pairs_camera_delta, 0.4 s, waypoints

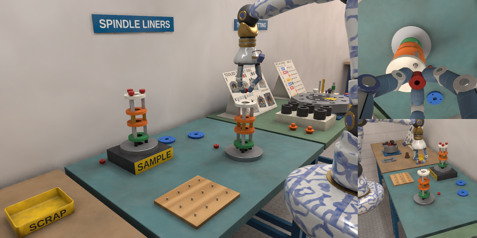R 245 -112 979, 3 96 28, -97 -4 23, 16, tips 0 -16 147, 14 8 147, -15 9 146. Base. Camera 1289, -4 -96 -29

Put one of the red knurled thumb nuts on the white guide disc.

position x=-9 y=-18 z=+48 rotation rx=-0.1 ry=-7.6 rz=-2.6 grip=-14 thumb thumb_x=+0 thumb_y=+7 thumb_z=-3 index index_x=-9 index_y=-6 index_z=-5 middle middle_x=+8 middle_y=-5 middle_z=-4 | base forward=+0 left=+0 turn_left=+0.0
